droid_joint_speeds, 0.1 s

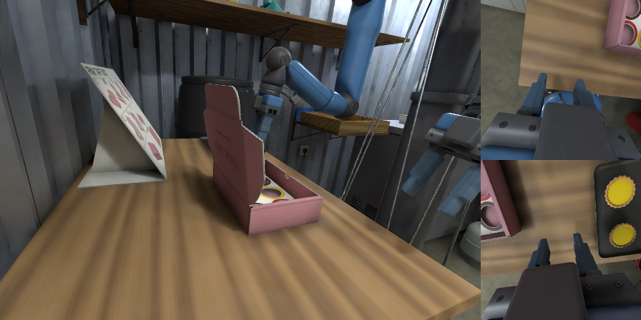R joints 8 -5 124 0 -107 2, 421 -262 919, 20 -2 -98, -16 -99 -1, 40. L joints 2 -14 130 10 -92 -11, 422 190 925, 40 -16 -90, -21 -98 8, 45. Torso joints 718. Base. Camera 834 295 1068, -51 -80 -32, -85 52 7

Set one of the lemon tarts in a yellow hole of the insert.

[1.01, -0.08, -0.07, 0.21, 0.12, -0.94, 0.58, 0.00, 0.00, 0.00, 0.00, 0.00, 0.00, 0.52, 0.000, 0.000, 0.000, 0.00]
